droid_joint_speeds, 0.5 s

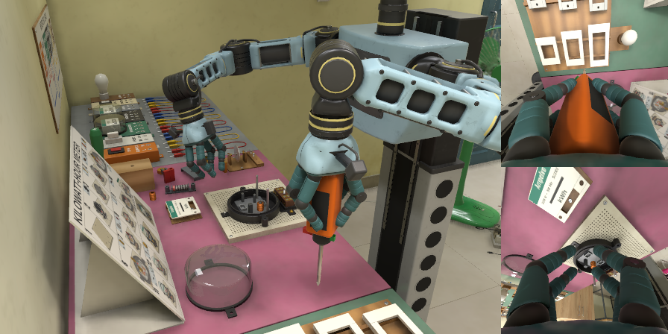R joints 82 30 -85 81 -77 86 10, 488 -75 122, -22 25 -94, -77 -64 1, 23, tips 19 -19 131, 19 20 131, -19 19 131, -19 -19 131. L joints 99 77 -80 103 -84 107 22, 432 394 258, 0 0 -100, 100 -9 0, 19, tips 19 17 130, 19 -18 130, -19 -17 130, -19 17 130. Torso joints 679. Base. Camera 718 868 612, -30 -84 -45, -94 34 -1

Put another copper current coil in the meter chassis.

[-0.05, 0.10, 0.00, -0.25, -0.14, -0.34, 0.79, 0.80, 0.000, 0.000, 0.000, 0.000, 0.000, 0.000, 0.000, 0.000, 0.000, 0.000, 0.000, 0.000, 0.00, 0.00, 0.00, 0.00, 0.00, 0.00, 0.00, 0.96, 0.000, 0.000, 0.000, 0.000, 0.000, 0.000, 0.000, 0.000, 0.000, 0.000, 0.000, 0.000, 0.000, 0.000, 0.000, 0.000]
